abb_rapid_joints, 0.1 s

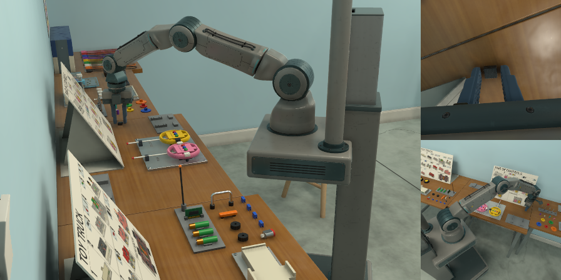R joints 5 65 -14 54 14 62 56, 731 -135 18, 0 0 -100, -96 -26 0, 27. Torso joints 471. Base. Camera -94 1601 674, 24 -90 -37, -97 -25 -3
MoveAbsJ [5.4,64.7,-13.9,54.2,14.5,62.4,56.4], vmax, fine, tool0;
g_MoveTo 26.8;
Set_torso [471.1];
Set_base [0.0,0.0,0.0];

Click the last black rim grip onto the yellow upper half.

MoveAbsJ [5.4,64.7,-13.9,54.2,14.5,62.5,56.4], vmax, fine, tool0;
g_MoveTo 13.8;
